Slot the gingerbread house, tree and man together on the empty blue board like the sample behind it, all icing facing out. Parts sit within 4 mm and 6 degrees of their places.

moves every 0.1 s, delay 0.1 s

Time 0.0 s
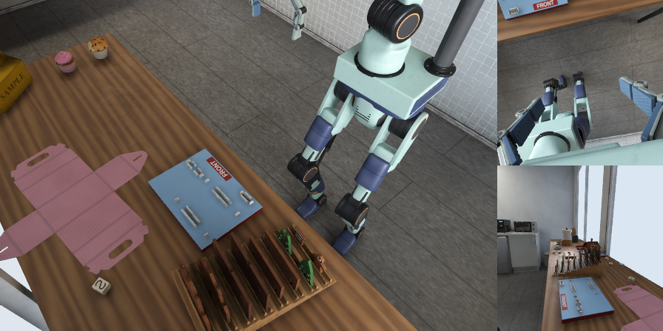C552 R519635473501600500433501574138e602543488

hold
B503502500
B512507498
B523514496
B534521495
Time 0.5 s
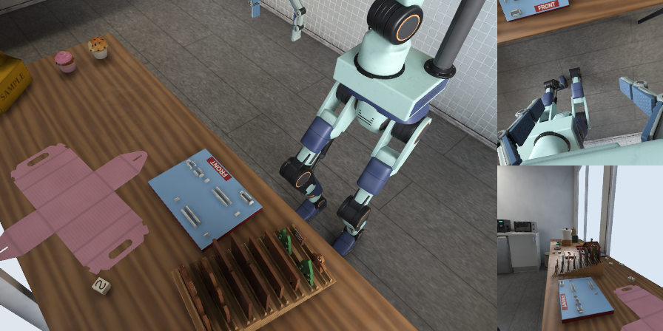C552 R517635469501600500433501574138e601543483

B543527494
B549531493
B552532492
B554533492
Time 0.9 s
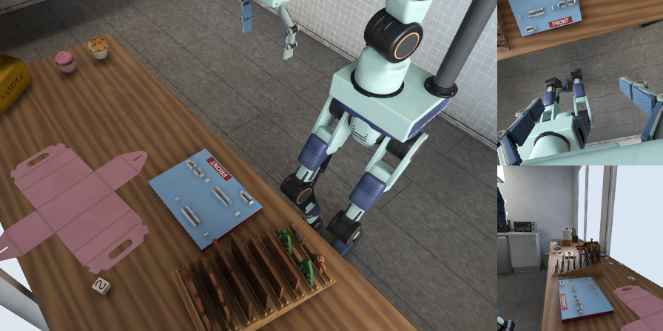C552 R510635447501600500435501576138e594543460

B552532493
B546529493
B539525494
B530519495
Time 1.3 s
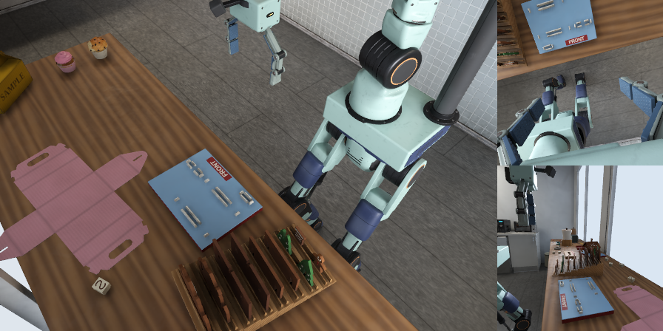C552 R502635426501600500436501577138e587543437

B519512497
B509505499
hold
hold
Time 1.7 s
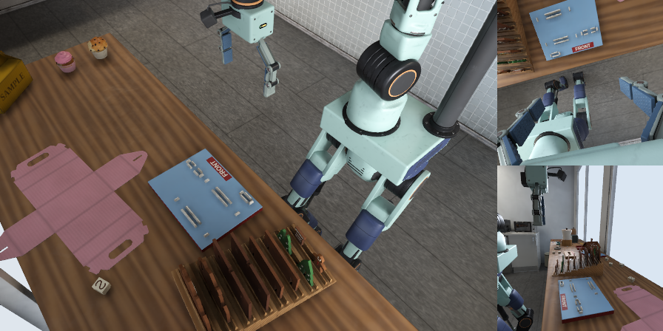C552 R500635420501600500437500578138e585543431

hold
hold
hold
hold
R498494493500497500460
